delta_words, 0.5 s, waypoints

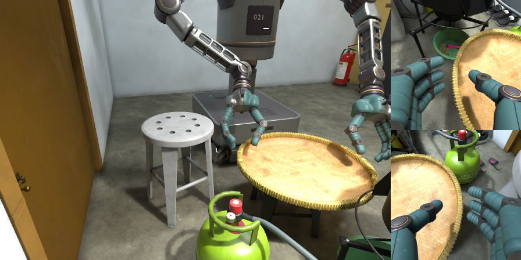R 198 479 910, -6 67 -74, -99 7 14, 65, tips 0 -48 232, 37 42 234, 0 45 235, -37 42 234. L 688 479 818, -24 66 -71, -97 -16 17, 62, tips 0 47 232, 37 -41 235, 0 -44 235, -37 -41 235. Camera 822, 0 43 90, 100 0 0

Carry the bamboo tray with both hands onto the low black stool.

R right 33 up 66 away 35 tipaway 0 open 5t500497500i500506500m500502500r500505500 L right 10 up 66 away 32 cw 1 tipleft 1 open 9t500504500i500493500m500495500r500494500
